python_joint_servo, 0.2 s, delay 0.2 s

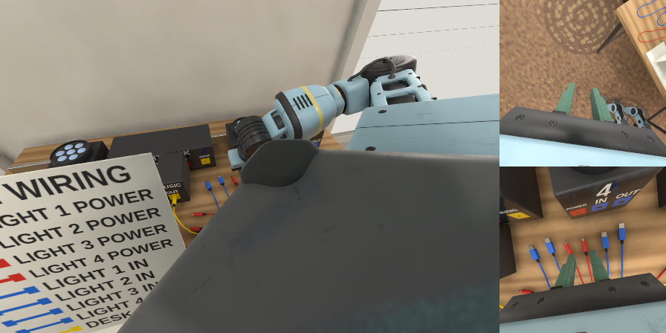R joints 88 85 -88 132 -129 76 -85, 376 -421 78, 26 -23 -94, -64 -77 1, 27. L joints 86 125 -51 118 111 -76 -1, 288 570 333, 35 0 -94, -1 -100 0, 30. Torso joints 435. Base. Head -58 48. Camera 140 -67 564, 36 -57 -74, -85 -53 0
right.servo_j([1.537, 1.475, -1.539, 2.304, -2.249, 1.321, -1.487])
right.gripper.move(0.027)
left.servo_j([1.500, 2.179, -0.897, 2.058, 1.937, -1.322, -0.018])
left.gripper.move(0.030)
torso.move(0.435)
base.move(0.000, 0.000, 0.000)
head.move(-1.011, 0.838)

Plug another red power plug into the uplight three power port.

right.servo_j([1.506, 1.456, -1.554, 2.261, -2.281, 1.282, -1.480])
left.servo_j([1.499, 2.178, -0.896, 2.058, 1.936, -1.322, -0.016])
base.move(0.000, 0.000, -0.001)
